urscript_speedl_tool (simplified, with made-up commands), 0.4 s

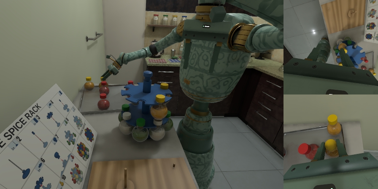R -265 411 1142, -71 66 -24, -32 0 95, 35. L 168 119 461, -1 100 0, -93 -1 37, 60. Base. Camera 510, 2 42 91, 100 -4 0

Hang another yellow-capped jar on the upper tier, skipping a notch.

right: speedl(in_tool([0.104, -0.012, -0.094, 0.05, 0.00, -0.04]), a=5)
right: rq_move(197)
left: speedl(in_tool([0.000, 0.000, 0.000, 0.00, 0.00, 0.00]), a=5)
left: rq_move(115)
set_base([0.000, 0.000, 0.000])
